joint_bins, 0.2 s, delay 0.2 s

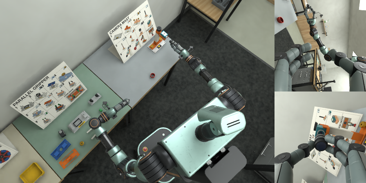R joints 0 31 70 -7 26 -158, 619 -451 184, 99 10 6, 8 -26 -96, 18, tips 0 -18 144, 12 17 146, -12 17 147. L joints 5 17 90 107 -90 79, 443 106 255, 0 -100 0, -26 0 97, 35, tips 0 27 145, 12 -25 146, -12 -25 147. Torso joints 835. Base. Camera 146 295 1434, 25 -23 -94, -60 -80 3

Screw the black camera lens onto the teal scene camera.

132 127 123 123 131 129 5 128 123 132 128 132 130 128 132 130 128 128 128 128 128 128 71 128 128 128 128 128 128 128 128 128 128 128 128 128
